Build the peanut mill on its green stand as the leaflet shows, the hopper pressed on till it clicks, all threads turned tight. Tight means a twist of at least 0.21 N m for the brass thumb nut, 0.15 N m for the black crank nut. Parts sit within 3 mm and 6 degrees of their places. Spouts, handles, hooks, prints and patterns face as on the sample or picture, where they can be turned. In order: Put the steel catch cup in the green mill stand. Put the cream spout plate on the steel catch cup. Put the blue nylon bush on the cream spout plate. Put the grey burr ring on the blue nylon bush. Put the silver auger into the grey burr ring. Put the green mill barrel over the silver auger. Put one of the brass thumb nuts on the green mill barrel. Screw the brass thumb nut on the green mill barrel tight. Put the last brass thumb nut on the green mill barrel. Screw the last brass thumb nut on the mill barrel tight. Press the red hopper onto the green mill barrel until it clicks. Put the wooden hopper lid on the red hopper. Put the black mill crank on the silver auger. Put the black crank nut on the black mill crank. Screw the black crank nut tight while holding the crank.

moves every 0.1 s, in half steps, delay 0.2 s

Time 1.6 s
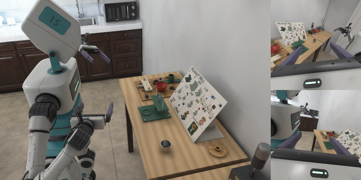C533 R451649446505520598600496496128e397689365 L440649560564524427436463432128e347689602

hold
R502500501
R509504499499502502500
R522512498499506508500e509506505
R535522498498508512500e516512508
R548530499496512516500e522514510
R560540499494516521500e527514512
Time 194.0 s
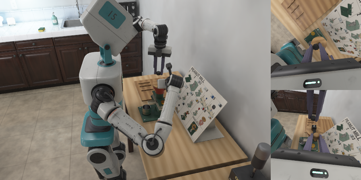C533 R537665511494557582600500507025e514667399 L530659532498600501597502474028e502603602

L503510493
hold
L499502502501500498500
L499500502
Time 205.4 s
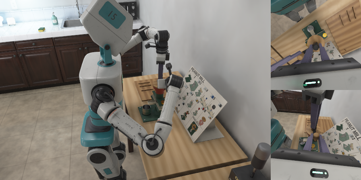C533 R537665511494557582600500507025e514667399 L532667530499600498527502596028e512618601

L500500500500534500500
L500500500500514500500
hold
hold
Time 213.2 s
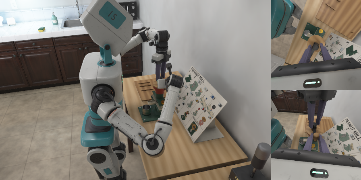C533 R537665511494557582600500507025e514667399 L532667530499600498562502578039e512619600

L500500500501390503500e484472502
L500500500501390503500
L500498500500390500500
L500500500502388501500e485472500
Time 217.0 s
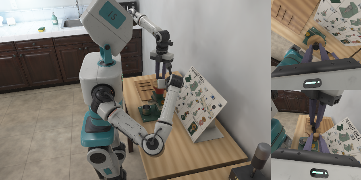C533 R537665511494557582600500508025e514667399 L532667530499600499578500437029e493590593

L500500500496610498500
L498500499498610499500
L498500499498610499500
L497500501498610499500e519528512
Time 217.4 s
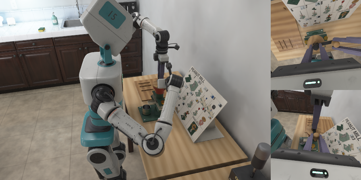C533 R537665512494557582600500507025e514667399 L533667530499600499496499400029e500599598

L499500502498610499500
L499500502498610499500
L499500502498610499500e517530507
L499500502498610499500
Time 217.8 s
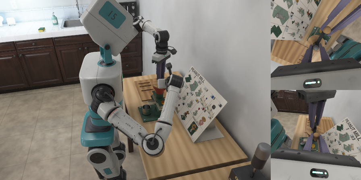C533 R537665512494557582600500507025e514667399 L532667530499600499430499428029e503604600

L499500502498610499500
L499500502500610500500e516526502
L497500501500610500500
L497500501500612500500
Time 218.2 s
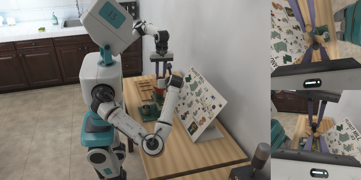C533 R537665512494557582600500507025e514667399 L533667530500600498400500503029e507610601

L499500502500612500500e513526499
L499500502500610500500
L499500502501610498500e510518497
L499500502501610498500e503502499
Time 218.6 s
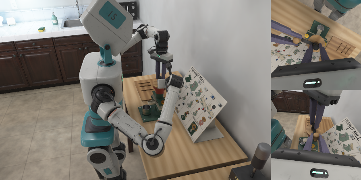C533 R538665512494557582600500507025e514667399 L532667530499600498435501576029e510616601

L499500502501610498500e503502499
L499500502501610498500e499496497
L500500500501604498510e501500498
L500500500501572498500
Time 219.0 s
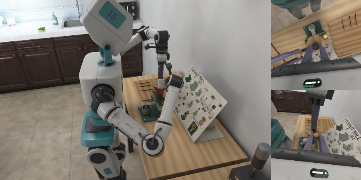C533 R537665512495557582600500507025e514667399 L532667530499600498512502599029e512619601

L500500500500536500500
hold
L500500500500502500500
hold
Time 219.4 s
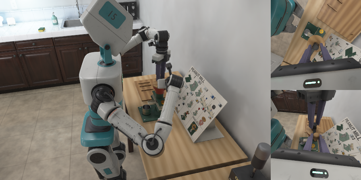C533 R537665511494557582600500507025e514667399 L532667530499600498562502578039e512620601

hold
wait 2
L500500500502454501500e494486500
L500500500501408503500
L500500500501390503500e484470502
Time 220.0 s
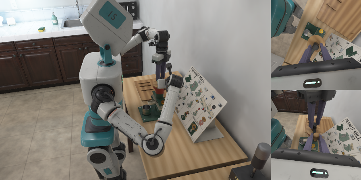C533 R537665511494557582600500507025e514667399 L532667530499600498560502580039e512620601

L500500500501390503500
L500500500501390503500
L500500500501388503500e485472500
L500500500502388501500
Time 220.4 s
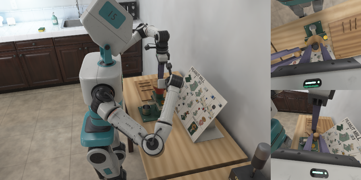C533 R537665511494557582600500507025e514667399 L532667530499600498483502599039e509614601

L500500500502390501500
L500500500501390503500e480470496
L500500500501390503500
L500498500502390501500
